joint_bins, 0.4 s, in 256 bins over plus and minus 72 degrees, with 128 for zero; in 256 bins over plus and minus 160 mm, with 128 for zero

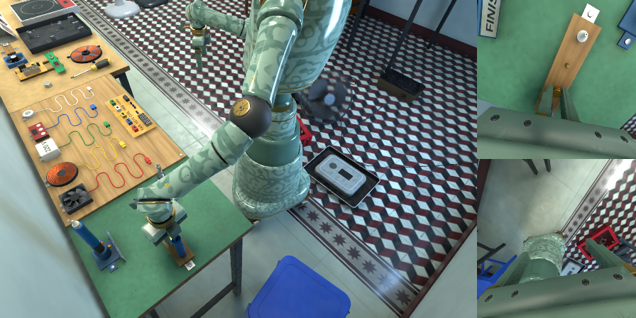R joints 4 -3 -4 108 51 -141 57, 355 -208 873, 0 0 -100, 0 -100 0, 110. L joints 19 67 -41 51 104 -69 -42, 308 656 838, 0 0 -100, -58 -82 0, 16. Torso joints 444. Base. Camera 88 982 1625, 5 -62 -78, -100 -8 0

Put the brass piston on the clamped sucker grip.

128 128 128 128 128 128 128 255 124 150 127 157 138 123 206 1 128 128 128 128
